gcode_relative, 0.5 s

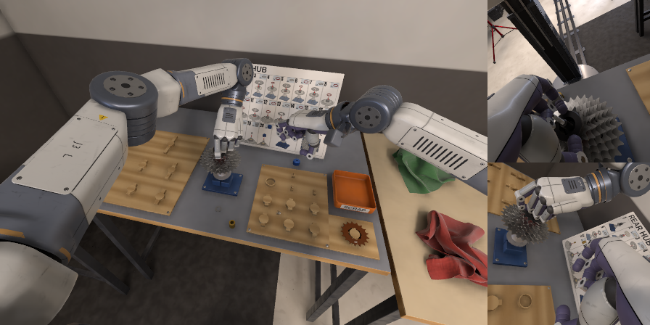R 589 -4 196, 10 18 -98, 49 85 20, 30, tips 16 16 107, 16 79 108, 6 44 75, -10 40 66, -21 39 60. L 588 200 142, -3 17 -99, 98 19 0, 19, tips 19 -23 107, 17 -70 108, 6 -45 62, -10 -43 56, -22 -42 50. Base. Head 13 45. Camera 127 19 590, 68 16 -71, 23 -97 0

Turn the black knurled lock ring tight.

T1 G91 G1 X0.0 Y0.0 Z0.0 A0.0 B0.0 C0.0 S30.3
T2 G91 G1 X0.0 Y1.8 Z0.2 A-0.2 B0.2 C-6.4 S4.5
